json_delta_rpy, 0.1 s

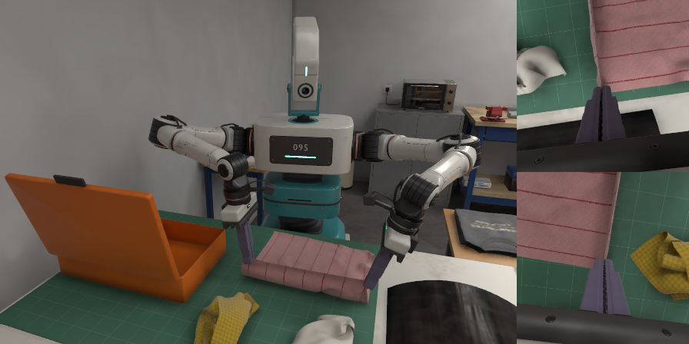R 479 -103 69, 2 14 -99, 99 -15 0, 2. L 530 206 70, -5 -30 -95, -99 15 1, 2. Base. Camera 1317 96 629, -92 -19 -34, -19 98 -1

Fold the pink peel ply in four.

{"right": {"position": {"x": 6.9, "y": -1.1, "z": -7.5}, "grip": 0.00}, "left": {"position": {"x": 8.0, "y": -0.7, "z": -8.1}, "rotation": {"roll": 0.6, "pitch": 0.1, "yaw": 0.0}, "grip": 0.00}}
